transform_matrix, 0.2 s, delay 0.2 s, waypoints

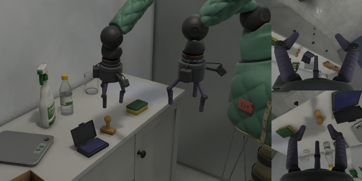R 624 -299 132, 1 -6 -100, 83 56 -3, 68. L 495 -18 208, 0 0 -100, 0 100 0, 102. Camera 1171 713 708, -50 -76 -42, -84 54 2
right matrix: -0.557 0.830 0.010 0.624 0.828 0.557 -0.064 -0.299 -0.059 -0.027 -0.998 0.132; gripper: 0.068
left matrix: -1.000 0.000 -0.001 0.495 0.000 1.000 0.002 -0.018 0.001 0.002 -1.000 0.208; gripper: 0.102

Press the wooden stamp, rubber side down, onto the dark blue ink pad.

right matrix: -0.530 0.848 0.016 0.636 0.845 0.530 -0.068 -0.294 -0.066 -0.022 -0.998 0.104
left matrix: -1.000 0.000 -0.001 0.495 0.000 1.000 0.001 -0.018 0.001 0.001 -1.000 0.208
